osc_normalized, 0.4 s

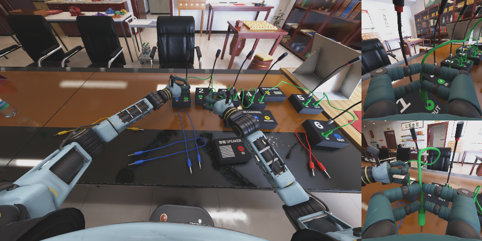R 598 -100 163, 88 47 -10, 47 -88 0, 0, tips 19 -8 109, 19 8 110, -19 9 109, -19 -8 109. L 719 17 151, 78 -62 -3, -62 -77 -14, 0, tips 19 6 108, 19 -6 108, -19 -8 109, -19 7 109. Base. Head 4 50. Camera 131 5 528, 64 5 -77, 7 -100 0

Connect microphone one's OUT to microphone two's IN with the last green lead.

[0.000, 0.000, 0.000, 0.000, 0.003, -0.010, 1.00, 0.000, 0.000, 0.000, 0.000, 0.000, 0.000, 0.000, 0.000, 0.000, 0.000, 0.000, 0.000, 0.006, -0.005, 0.000, 0.000, 0.000, 0.000, 1.00, 0.000, 0.022, 0.027, 0.000, -0.041, 0.034, 0.000, -0.036, 0.036, 0.000, 0.036, 0.035, 0.000, 0.000, 0.000, 0.000, 0.000]
